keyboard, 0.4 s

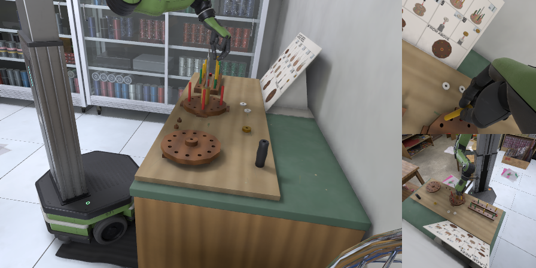R 79 235 1064, -8 99 -9, 94 5 -33, 1, tips 15 40 124, 24 55 125, 7 57 125, -10 43 55. Base. Camera 1169, 3 48 88, 100 -7 0

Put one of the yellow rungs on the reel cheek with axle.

> d16 f41 s44 i1 e14 x1
